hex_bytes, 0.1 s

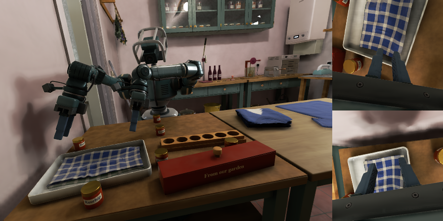R -349 173 451, -34 89 -30, -29 20 94, 43. L -135 193 509, -19 88 -43, -29 36 89, 18. Base. Camera 1105, -2 26 97, 100 8 0

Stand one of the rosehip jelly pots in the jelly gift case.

8008008008008008007C7800800800800800800D55800800800
